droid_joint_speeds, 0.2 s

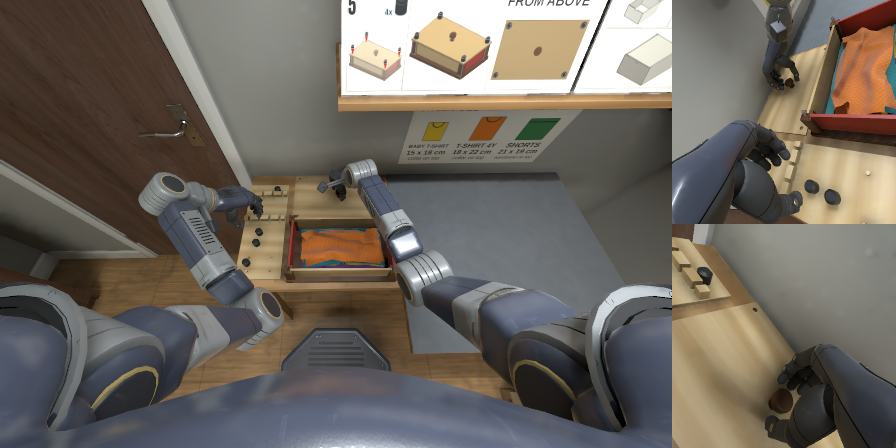R joints -13 38 -10 47 8 -47 -3, 626 -8 33, 0 -1 -100, 92 40 0, 41, tips 15 19 124, 21 74 125, 3 75 126, -13 75 122, -28 77 109. L joints -18 23 53 96 19 -102 -74, 459 250 127, 0 0 -100, -70 71 0, 40, tips 15 -20 125, 21 -74 125, 4 -74 125, -13 -75 122, -28 -77 109. Torso joints 660. Base. Head 0 60. Camera 101 1 724, 50 0 -87, 0 -100 0

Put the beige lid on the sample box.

[0.00, -0.02, 0.00, 0.00, 0.00, 0.02, 0.01, 0.57, 0.000, 0.000, 0.000, 0.000, 0.000, 0.000, 0.000, 0.000, 0.000, 0.000, 0.000, 0.000, 0.000, 0.000, 0.000, 0.00, 0.00, 0.00, 0.00, 0.00, 0.00, 0.00, 0.59, 0.000, 0.000, 0.000, 0.000, 0.000, 0.000, 0.000, 0.000, 0.000, 0.000, 0.000, 0.000, 0.000, 0.000, 0.000, 0.000, 0.000, 0.000, 0.00, 0.00, 0.00]
